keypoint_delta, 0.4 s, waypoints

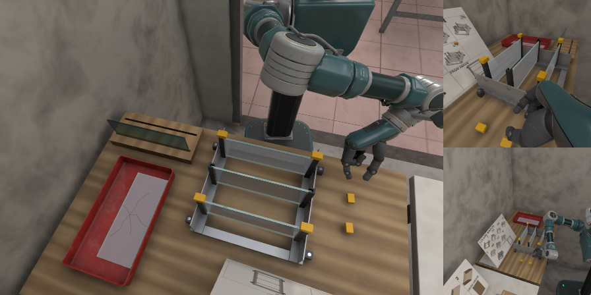R 297 610 255, -6 78 -62, -100 0 10, 13, tips 15 27 125, 16 66 125, 6 44 75, -10 41 66, -21 39 59. Camera 731, -5 87 49, 100 6 0

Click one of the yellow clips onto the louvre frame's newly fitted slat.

R516579498502500497494500500t500500499i500500500m500500500r500500500l500500500
